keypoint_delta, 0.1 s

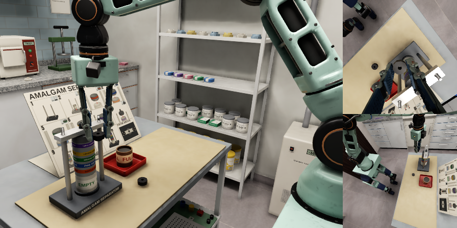R -174 261 598, -1 100 0, -87 -1 -49, 31. Base. Camera 502, 1 33 94, 100 -4 0

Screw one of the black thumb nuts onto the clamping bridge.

R452465497490501503512501498 B500500500
